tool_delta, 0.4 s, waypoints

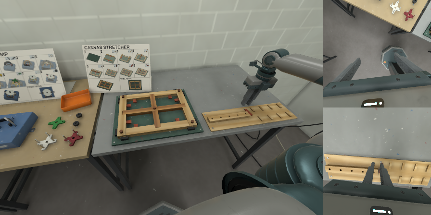R 477 507 526, -1 100 0, 99 1 10, 20. L -514 262 -2, 1 100 0, 75 0 66, 128. Base. Head -25 46. Camera 564, 0 72 69, 100 0 0

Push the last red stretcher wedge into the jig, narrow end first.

R493523527499500489500 L501500500 B500500500
